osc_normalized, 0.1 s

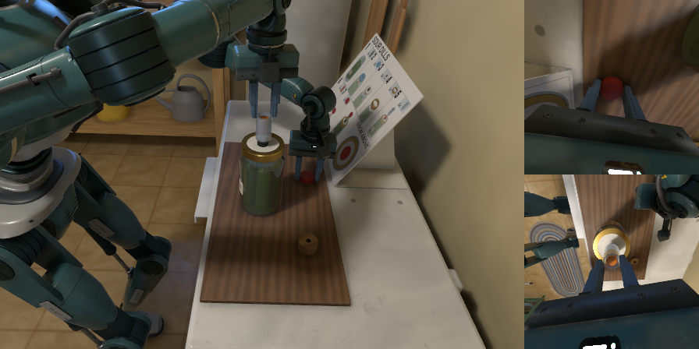R 481 3 263, 1 0 -100, 98 20 1, 28. L 601 106 23, 0 1 -100, -100 5 0, 39. Base. Camera 483 -623 608, 0 78 -63, 100 3 4

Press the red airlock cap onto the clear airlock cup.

[-0.004, -0.009, 0.025, 0.000, 0.000, 0.000, 0.49, 0.000, 0.000, 0.028, 0.000, 0.000, 0.000, 0.99, 0.000, 0.000, 0.000]
